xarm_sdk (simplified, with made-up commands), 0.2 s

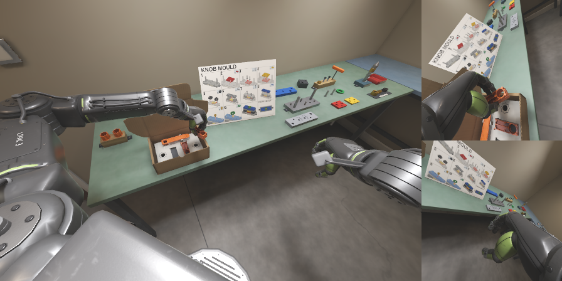R 450 -148 1041, 18 3 -98, 97 14 19, 44, tips 15 17 125, 24 76 126, 7 76 126, -10 41 66, -22 39 59. L 498 268 964, 2 1 -100, -98 22 -2, 20, tips 15 -31 124, 23 -65 125, 6 -65 125, -10 -43 56, -22 -41 51. Base. Head 24 48. Camera 95 33 1422, 61 27 -75, 41 -91 0
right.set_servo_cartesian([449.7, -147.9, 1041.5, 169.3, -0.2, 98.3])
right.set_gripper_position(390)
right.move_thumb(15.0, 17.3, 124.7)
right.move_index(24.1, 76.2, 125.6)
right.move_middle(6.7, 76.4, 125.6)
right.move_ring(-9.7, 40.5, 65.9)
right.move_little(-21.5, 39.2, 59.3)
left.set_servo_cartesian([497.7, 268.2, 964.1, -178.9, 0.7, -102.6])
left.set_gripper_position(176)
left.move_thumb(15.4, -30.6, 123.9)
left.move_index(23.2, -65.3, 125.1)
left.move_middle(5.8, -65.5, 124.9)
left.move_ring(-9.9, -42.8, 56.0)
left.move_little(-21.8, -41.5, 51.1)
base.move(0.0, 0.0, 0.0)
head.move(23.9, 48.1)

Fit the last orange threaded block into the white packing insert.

right.set_servo_cartesian([449.7, -147.8, 1041.6, 169.4, -0.2, 98.3])
right.move_thumb(15.1, 16.8, 124.7)
right.move_index(24.1, 76.3, 125.6)
right.move_ring(-9.7, 40.5, 66.0)
right.move_little(-21.2, 38.8, 59.0)
left.set_servo_cartesian([469.4, 299.8, 961.0, -179.6, 0.7, -112.1])
left.set_gripper_position(44)
left.move_thumb(16.4, -49.6, 117.9)
left.move_index(21.9, -54.6, 122.1)
left.move_middle(5.5, -56.4, 121.1)
left.move_ring(-10.0, -43.1, 55.8)
left.move_little(-21.1, -40.7, 51.9)
base.move(0.0, 0.1, 0.0)
